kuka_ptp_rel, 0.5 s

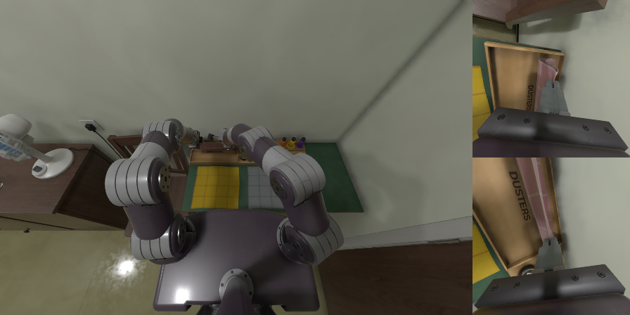R joints -29 46 50 43 -47 20 161, 587 45 97, 51 0 -86, 86 0 51, 2. L joints 5 31 64 50 24 4 -117, 588 225 96, 49 1 -87, 87 0 49, 2. Torso joints 790. Base. Head 0 58. Camera 13 1 851, 53 0 -85, 0 -100 0

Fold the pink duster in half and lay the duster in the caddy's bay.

R: PTP_REL {A1 -0.73, A2 -0.76, A3 3.00, A4 -1.11, A5 -2.05, A6 -0.04, A7 2.95}
R: GRIP(3.1)
L: PTP_REL {A1 0.19, A2 -1.91, A3 6.21, A4 -4.21, A5 2.30, A6 0.28, A7 -2.44}
L: GRIP(3.1)
